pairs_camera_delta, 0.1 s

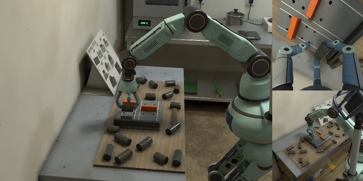R -39 67 1871, 0 82 58, -10 57 -81, 56, tips 0 -33 145, 33 17 146, -34 17 146. Base. Camera 993, 2 -90 -44

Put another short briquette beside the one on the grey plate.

position x=+0 y=+12 z=+5 grip=-15 thumb thumb_x=+0 thumb_y=+0 thumb_z=-1 index index_x=-6 index_y=-1 index_z=-1 middle middle_x=+6 middle_y=-1 middle_z=-1
